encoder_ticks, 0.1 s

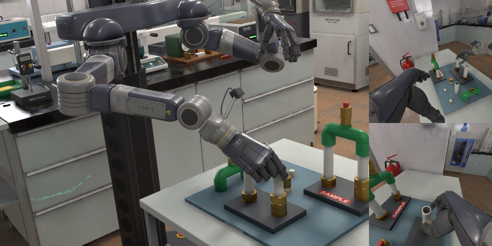R joints 52 85 -98 71 89 -31 46, 673 -251 136, 18 53 -83, 96 -27 3, 22, tips 15 21 124, 15 73 125, 7 44 66, -10 41 59, -22 41 53. L joints 37 71 -38 109 68 -98 47, 473 98 326, -1 -43 -90, -97 21 -9, 96, tips 15 12 123, 21 -106 124, 4 -106 125, -13 -107 122, -28 -104 102. Torso joints 525. Base. Camera 1196 -1114 629, -64 70 -33, 76 65 -10
2640,3018,936,2855,3056,1695,2570,22,15,21,124,15,73,125,7,44,66,-10,41,59,-22,41,53,2464,2860,1613,3291,2826,937,2582,96,15,12,123,21,-106,124,4,-106,125,-13,-107,122,-28,-104,102,525,0,0,2048

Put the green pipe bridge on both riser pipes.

2647,3029,938,2859,3073,1690,2560,26,15,19,124,15,75,125,7,44,72,-10,41,62,-22,40,57,2465,2858,1612,3292,2825,938,2582,96,15,12,123,21,-106,124,4,-106,125,-13,-107,122,-28,-104,102,526,0,0,2048
